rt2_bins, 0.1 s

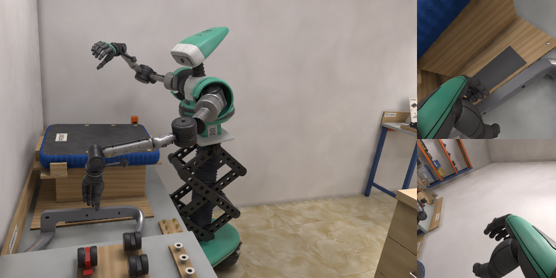R 536 -17 592, 58 53 -62, 2 75 66, 60, tips 15 9 125, 21 84 126, 4 84 125, -12 85 122, -28 87 109. L 565 397 100, 5 29 -95, -1 96 29, 59, tips 15 -10 124, 21 -84 126, 4 -84 125, -12 -85 122, -27 -87 110. Base. Camera 612 1533 739, -37 -88 -30, -93 35 10

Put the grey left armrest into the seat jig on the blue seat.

0 128 128 128 128 128 128 97 128 128 128 128 128 128 128 128 128 128 128 128 128 128 128 128 126 118 128 128 129 96 128 128 128 128 128 128 128 128 128 128 128 128 128 128 128 128 128 128
